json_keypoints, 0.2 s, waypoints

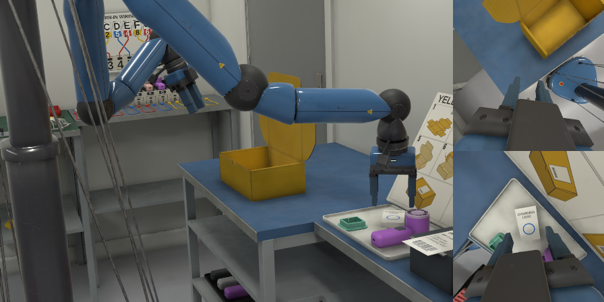R 629 -338 62, 10 13 -99, 80 -60 0, 70. L 387 314 212, 35 -18 -92, -74 -65 -16, 35. Base. Camera -206 -1534 534, 34 91 -23, 93 -36 -6
{"right": {"points": [617.3, -353.8, 180.7, 593.1, -311.4, 62.2, 665.0, -365.5, 62.3]}, "left": {"points": [345.1, 335.1, 322.4, 366.5, 295.9, 207.6, 407.4, 331.6, 216.2]}, "base": [0.0, 0.0, 0.000]}

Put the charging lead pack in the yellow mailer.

{"right": {"points": [620.8, -348.0, 138.9, 596.9, -306.7, 19.9, 668.6, -360.9, 20.7]}, "left": {"points": [345.1, 335.4, 322.7, 366.5, 296.2, 208.0, 407.3, 331.9, 216.6]}, "base": [0.1, -0.4, 0.000]}
